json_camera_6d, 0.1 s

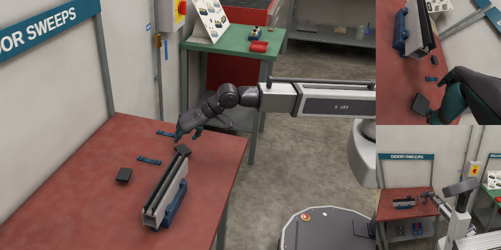R -10 50 1246, -24 60 76, -91 14 -40, 34, tips 15 10 122, 16 83 123, 6 36 87, -8 31 78, -18 32 70. Base. Camera 834, 0 -83 -56
{"arm": {"position": [-0.010, 0.050, 1.246], "rotation": [0.345, 0.788, -0.510, -0.907, 0.139, -0.398], "gripper": 0.034, "thumb": [0.015, 0.010, 0.122], "index": [0.016, 0.083, 0.123], "middle": [0.006, 0.036, 0.087], "ring": [-0.008, 0.031, 0.078], "little": [-0.018, 0.032, 0.070]}, "base": [0.000, 0.000, 0.000]}

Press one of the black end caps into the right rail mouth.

{"arm": {"position": [-0.016, 0.059, 1.270], "rotation": [0.421, 0.851, -0.314, -0.860, 0.265, -0.436], "gripper": 0.031, "thumb": [0.015, 0.014, 0.122], "index": [0.016, 0.077, 0.123], "middle": [0.006, 0.036, 0.086], "ring": [-0.008, 0.031, 0.078], "little": [-0.018, 0.032, 0.071]}, "base": [0.000, 0.000, 0.000]}
